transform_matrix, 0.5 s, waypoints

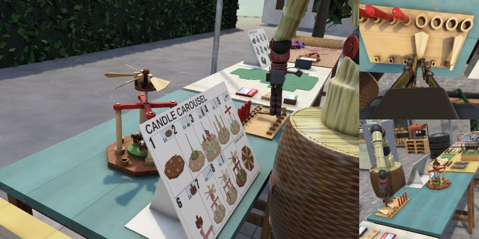R 127 -538 60, -9 3 -100, -24 -97 -1, 11. Base. Camera 352 740 500, 13 -92 -38, -99 -16 5
matrix: 0.966 -0.243 -0.088 0.127 -0.241 -0.970 0.034 -0.538 -0.094 -0.011 -0.996 0.060; gripper: 0.011
base: 0.000 0.000 0.000

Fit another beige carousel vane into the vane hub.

matrix: 0.913 -0.399 -0.082 0.139 -0.397 -0.917 0.040 -0.531 -0.091 -0.004 -0.996 0.116; gripper: 0.000
